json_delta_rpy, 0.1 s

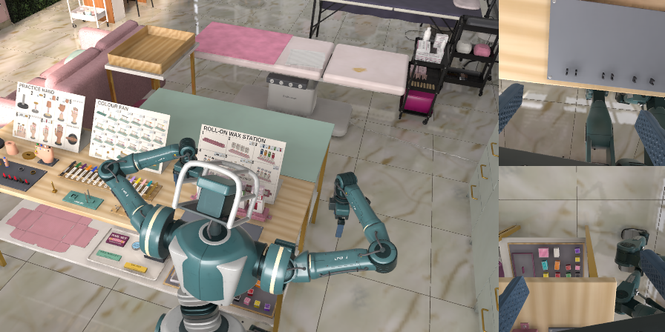R 377 -359 241, 0 -2 -100, -97 -23 0, 110. L 358 244 239, 0 0 -100, -11 -99 0, 110. Base. Camera -857 -374 1466, 74 23 -63, 32 -95 4

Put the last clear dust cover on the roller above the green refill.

{"done": true}
